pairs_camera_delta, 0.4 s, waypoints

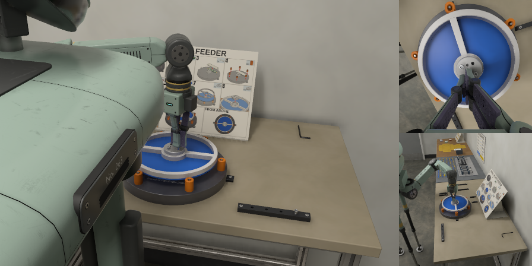R -59 21 1013, -4 89 45, 46 -38 80, 0. Base. Camera 589, 4 -89 -45

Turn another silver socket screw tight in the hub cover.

position x=+0 y=+0 z=-1 rotation rx=+0.8 ry=-15.8 rz=-8.0 | base forward=+0 left=+0 turn_left=+0.0
